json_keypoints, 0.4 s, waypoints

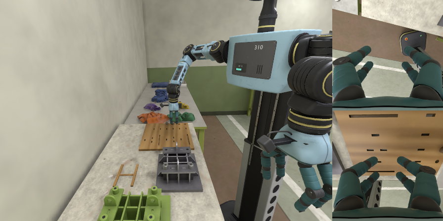R 279 -408 125, 0 1 -100, -44 -90 0, 36, tips 18 -26 131, 19 26 131, -19 26 131, -19 -26 131. L 422 378 312, 0 0 -100, -24 -97 0, 63, tips 19 39 131, 19 -40 131, -19 -40 131, -19 40 131. Base. Camera 757 512 583, -39 -85 -35, -90 43 -3
{"right": {"points": [279.7, -408.9, 244.5, 291.6, -382.9, 124.7, 266.9, -433.4, 124.4], "thumb": [18.4, -26.4, 130.8], "index": [18.6, 26.0, 130.6], "middle": [-18.6, 26.2, 130.7], "ring": [-18.6, -26.2, 130.7]}, "left": {"points": [422.1, 377.3, 431.7, 412.0, 337.5, 311.6, 432.0, 418.0, 311.9], "thumb": [18.6, 39.4, 130.5], "index": [18.6, -39.7, 130.7], "middle": [-18.6, -39.7, 130.8], "ring": [-18.6, 39.6, 130.8]}, "base": [0.0, 0.0, 0.000]}

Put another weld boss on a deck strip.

{"right": {"points": [190.1, -562.9, 201.9, 201.9, -537.3, 81.9, 177.2, -587.8, 81.9], "thumb": [18.4, -27.3, 130.8], "index": [18.6, 26.6, 130.8], "middle": [-18.6, 26.3, 130.7], "ring": [-18.6, -26.3, 130.6]}, "left": {"points": [422.2, 377.5, 431.7, 412.1, 337.7, 311.6, 432.0, 417.9, 311.8], "thumb": [18.6, 39.2, 130.5], "index": [18.6, -40.0, 130.8], "middle": [-18.6, -39.9, 130.9], "ring": [-18.6, 39.9, 130.9]}, "base": [0.1, -0.2, 0.000]}
